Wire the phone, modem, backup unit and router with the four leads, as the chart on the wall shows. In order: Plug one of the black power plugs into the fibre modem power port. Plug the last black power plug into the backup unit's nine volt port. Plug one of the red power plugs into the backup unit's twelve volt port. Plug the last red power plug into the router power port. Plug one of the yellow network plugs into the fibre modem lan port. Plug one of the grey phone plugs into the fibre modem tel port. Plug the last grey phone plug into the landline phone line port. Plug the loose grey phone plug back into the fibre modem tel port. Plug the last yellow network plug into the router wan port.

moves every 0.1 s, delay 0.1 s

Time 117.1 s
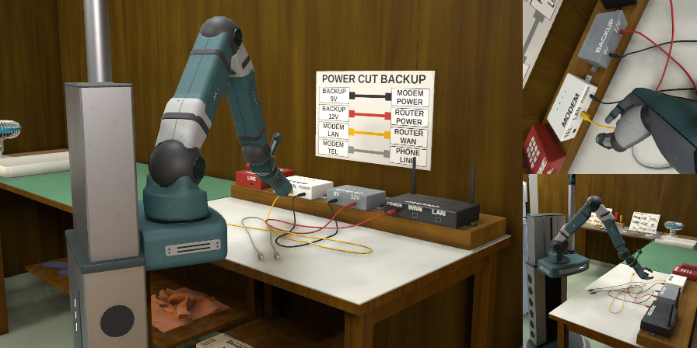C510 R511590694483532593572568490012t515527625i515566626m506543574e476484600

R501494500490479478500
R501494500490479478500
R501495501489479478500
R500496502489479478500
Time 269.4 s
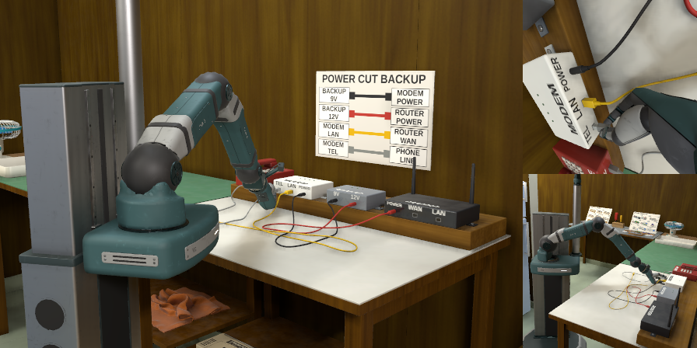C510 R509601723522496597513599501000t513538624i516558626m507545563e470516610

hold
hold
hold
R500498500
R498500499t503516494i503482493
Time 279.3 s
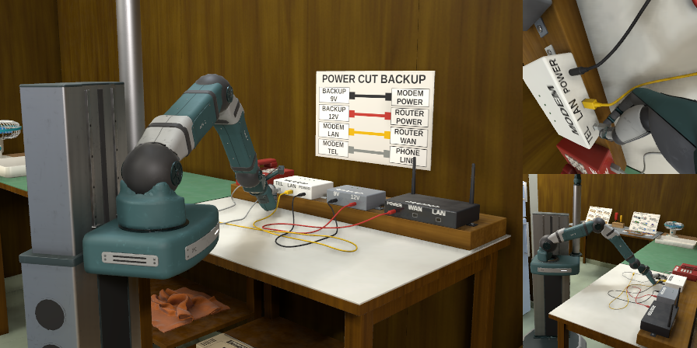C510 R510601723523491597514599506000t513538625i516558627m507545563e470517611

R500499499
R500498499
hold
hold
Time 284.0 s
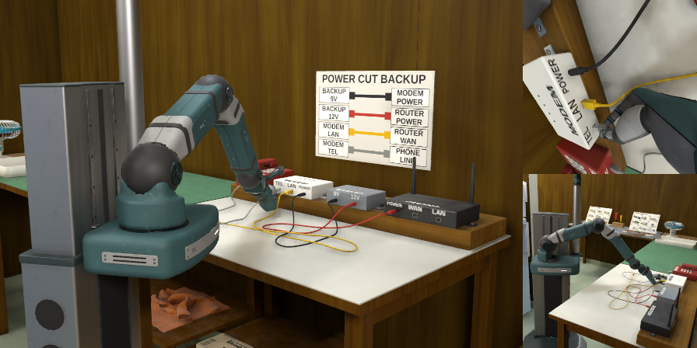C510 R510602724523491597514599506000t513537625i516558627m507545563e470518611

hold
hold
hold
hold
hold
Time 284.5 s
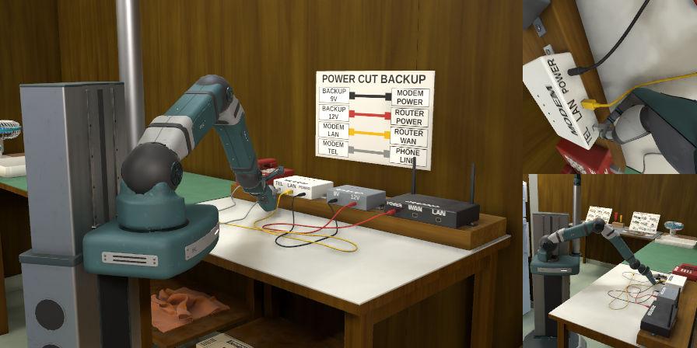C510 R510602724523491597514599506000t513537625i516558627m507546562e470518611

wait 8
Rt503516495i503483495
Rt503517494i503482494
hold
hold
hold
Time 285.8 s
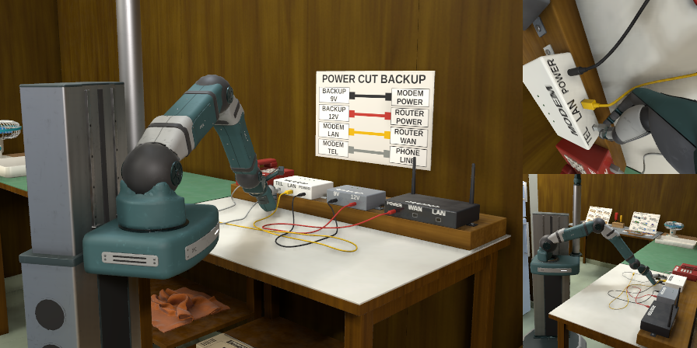C510 R510602724523491597514599506000t513537625i516557627m507546562e470518611

hold
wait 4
R499499499
hold
R500499500
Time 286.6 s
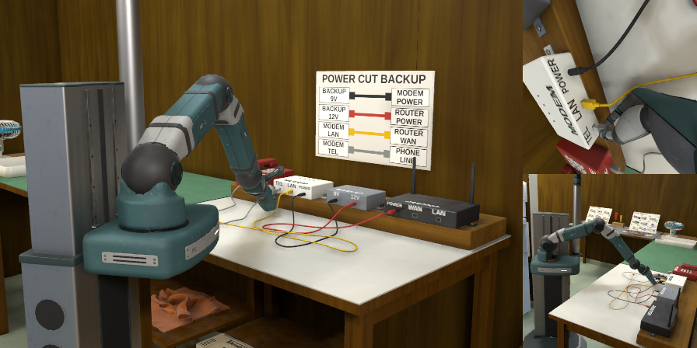C510 R510601723523491597514599506000t513537625i516557627m507546562e470518611

hold
hold
hold
R500500499
R500501499
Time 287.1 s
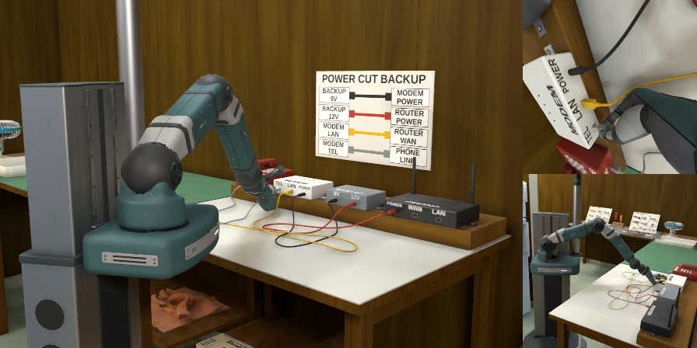C510 R510601723523491597514599506000t513537625i516557627m507546562e470518611

hold
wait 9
R501499500
R501499501
R501500501
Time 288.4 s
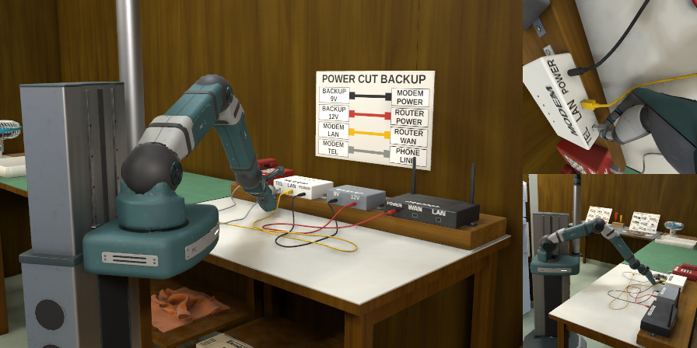C510 R510602723523491597514599506000t513537625i516557627m507546562e470518611

R501500501
Rt504520493i504480492
Rt504523492i504477491
Rt504526490i503474489
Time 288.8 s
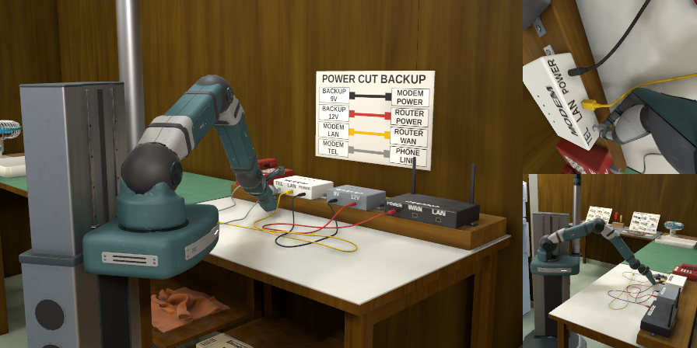C510 R510602724523491597514599506000t513538625i519557627m507546562e470518611

Rt505527489i502472487
Rt506529487i503469485
Rt507530487i504467484
Rt507523491i504474489
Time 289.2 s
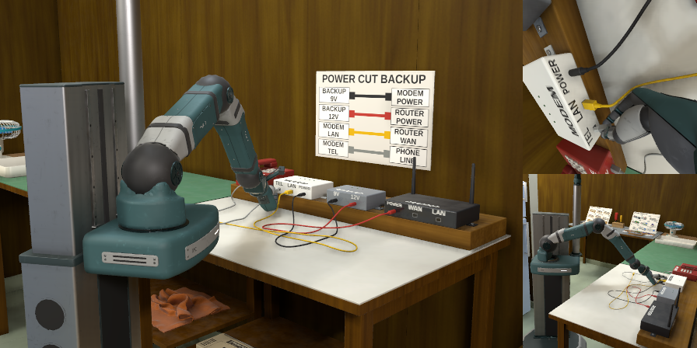C510 R510602724523491597514599506000t509539624i516557627m507546562e470518611

Rt507515495i502482493
hold
hold
Ri503483494
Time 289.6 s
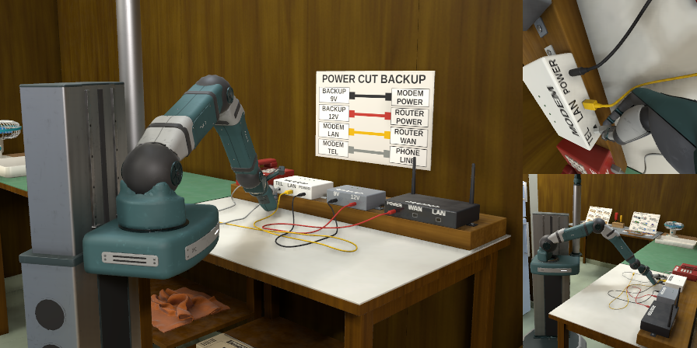C510 R510602724523491597515599506000t509538625i516556626m507546562e470518611

hold
R500500499t507516496i502485495
R499500498t507515496i502485495
R497500497t507514496i503486495
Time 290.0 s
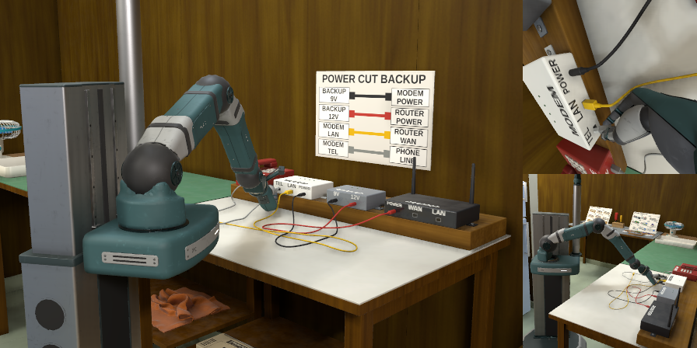C510 R510602724523491597515599506000t509538625i516557627m507546562e470518611

R496500496
R495499495
R494499495t505514496i501487496
R496500496500500500500
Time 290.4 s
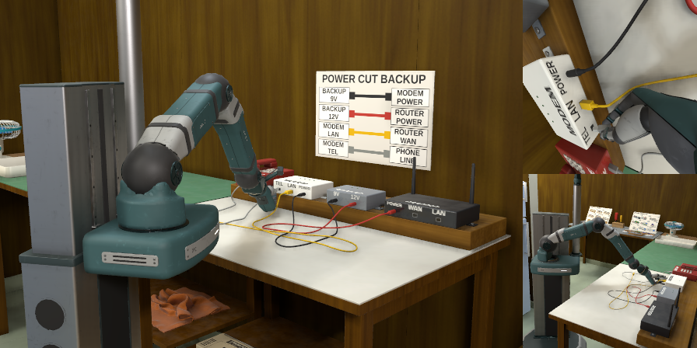C510 R509601722522491597514599506000t511537625i517557627m507546562e469516610

Rt505513496
R500500500500500500500
hold
hold
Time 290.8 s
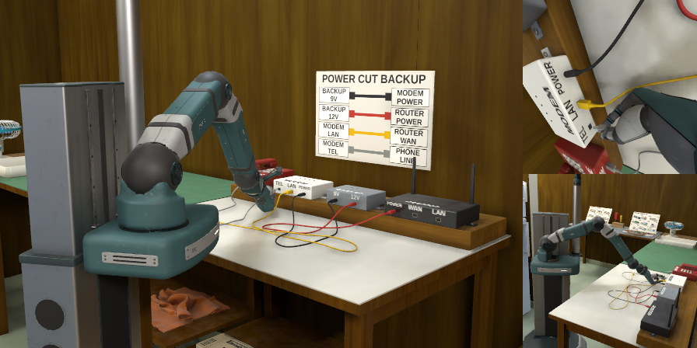C510 R508602721522491597514599506000t512537625i516557627m507546562e469516610

hold
R490496491500498499500
R481493482499496497500
R476490479497491490500
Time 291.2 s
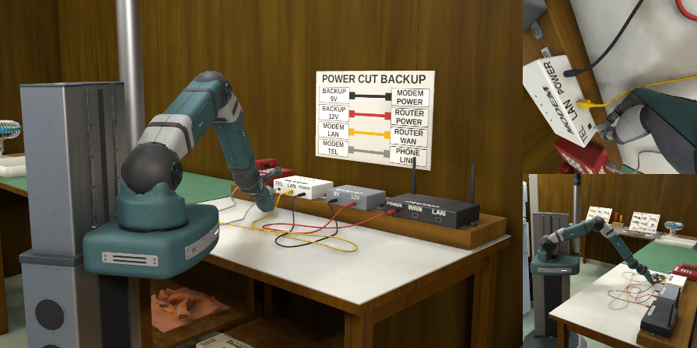C510 R505601719521491597515599506000t512537625i516557627m507546562e468512609

R478491481495487482500t504515496i502485495
R481492484493484476500t504517495i502483494
R483493486492483474500t505519494i503481493
R484493488492482473500t505517495i503483494
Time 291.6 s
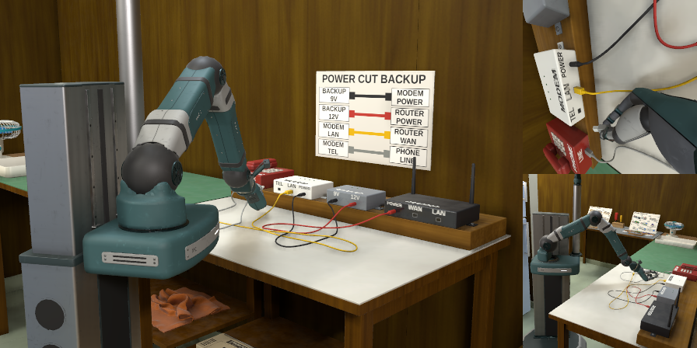C510 R496598711500496600540592504000t511537625i516557627m507546562e465505605

R485493490492482472500t505513496i502487496
R485494492493482472500
R485494492493482473500
R486494492492482473500t504513496
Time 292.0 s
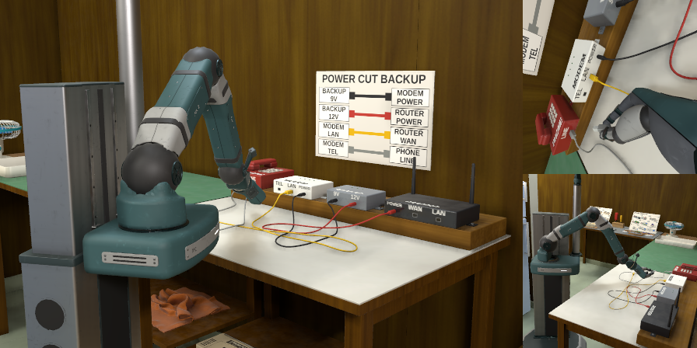C510 R489596707476512596571570509000t512537625i516557627m507546562e464500602

R486493492492482472500
R485494493493482473500
R484495493493482473500
R485496494493481473500
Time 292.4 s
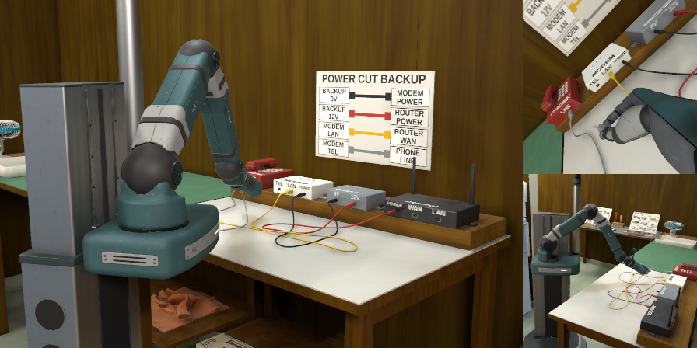C510 R483594704461535585589540524000t512537625i516557627m507546562e462496599

R485499493493482473500
R486506494494484477500
R488512496496487482500
R493517498498492490500
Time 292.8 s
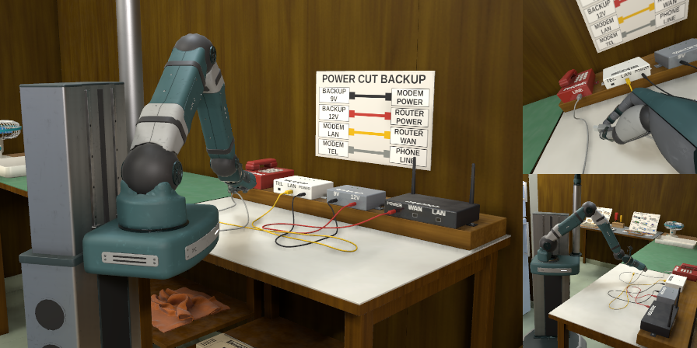C510 R477596700459557571589511543000t512537625i516557627m507546562e461495598

R497517499499497496500
R499512499
hold
hold
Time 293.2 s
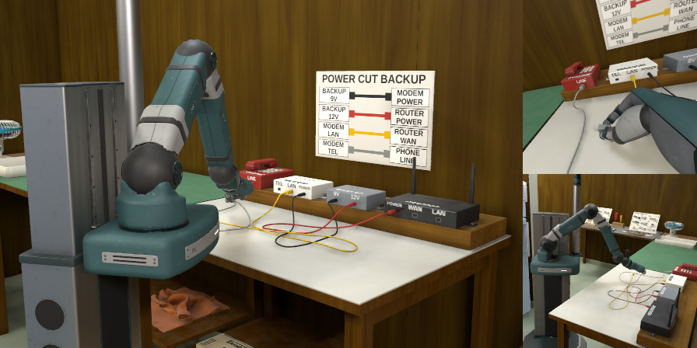C510 R476602700459560569588505547000t512537625i516557627m507546562e461498601

hold
R500505500
R500510500
R500515500
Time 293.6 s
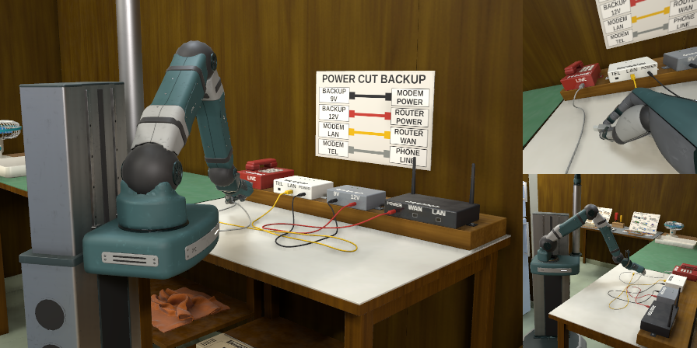C510 R476604700459560568588506547000t512537625i516557627m507546562e461499602

R500517500t502513496
R500518499
R500515500
R500512500
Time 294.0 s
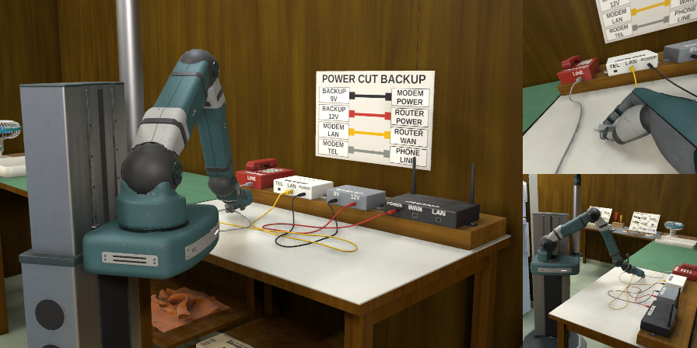C510 R476611700459560569588506547000t511537625i516557627m507546562e462504605

R500508500
R500505499
hold
Rt503515496i503484495
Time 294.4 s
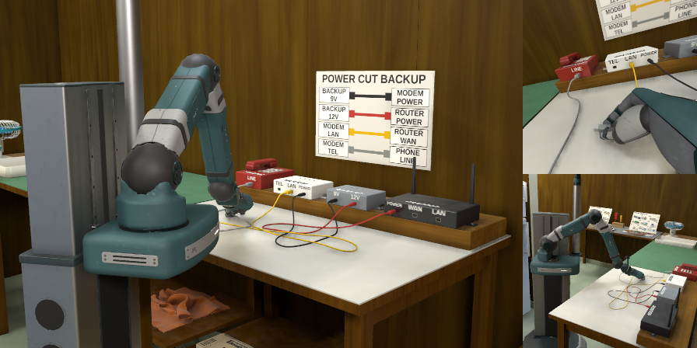C510 R476613700459560569588506547000t512537625i516558627m507546562e462506606

Rt503516495i503482494
Rt503518494i503480493
Rt503520493i503479492
Rt502516495i502483494
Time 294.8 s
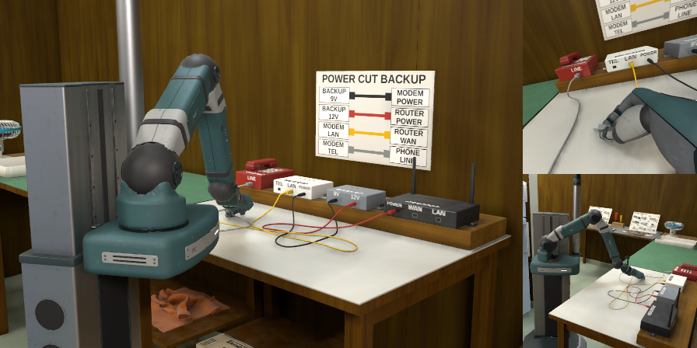C510 R476613700459560569588506547000t512538625i517557627m507546562e462506606

Rt501505499i500494499
Rt500499500i498502500
Rt500497500i500503500
R500500500t500495500i500504500
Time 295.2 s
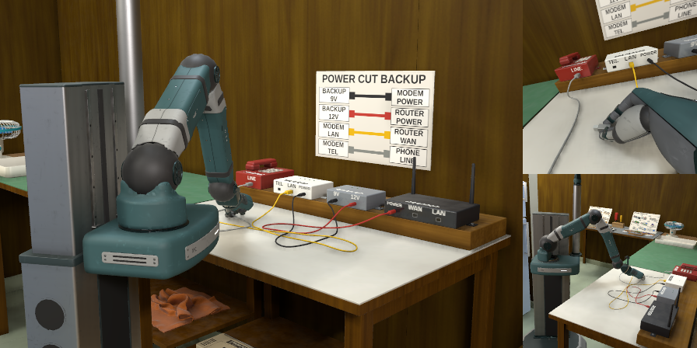C510 R476613700459560569588506547002t513536626i516560627m507546562e462506606

Rt501487499i499511498m500499505
Rt502487498i499509498m500497506
Rt502492499i499504499m499499507
Rt502500500i500499500m499500503
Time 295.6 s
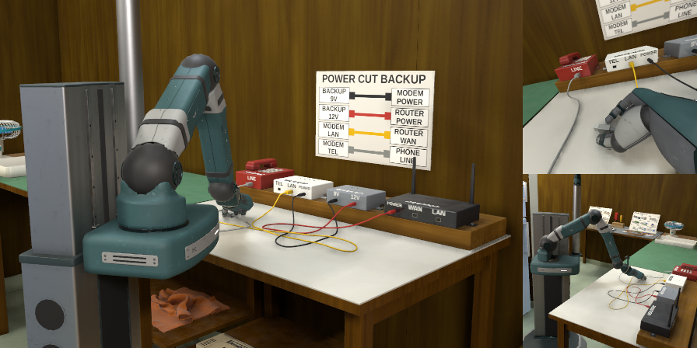C510 R476613700459560569588506547017t514524624i515569625m507543568e463506606

Rt501503500m500500503
Rm500500502
Rt500502500m500500502
Rm500500502
Ri500499500m500500502
Rm500500502
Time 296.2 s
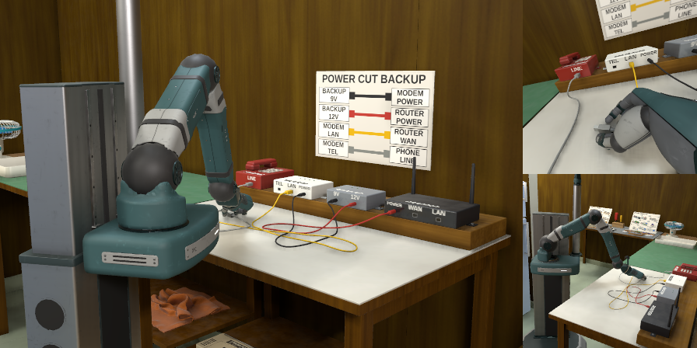C510 R476613700459560569588506547012t515528624i515566626m506543573e463506606

Rm500500502
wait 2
R501500499501499498500
R501500499503499496500
R502500499504498495500
R502500499504498494500
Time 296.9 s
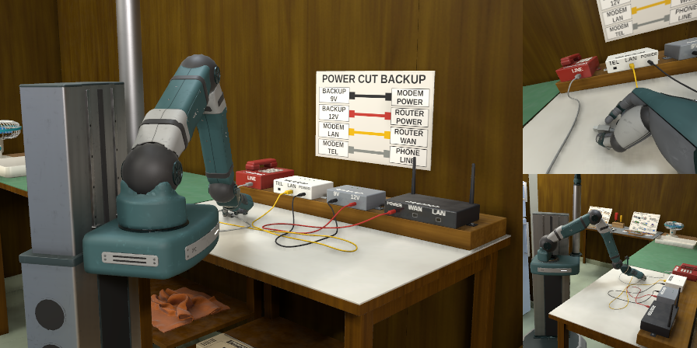C510 R476613700460560570587501549012t515528624i515566626m507543574e463507607

R502501498505498494500
R501502498504498494500
R501502499503498495500
R501501500502499497500
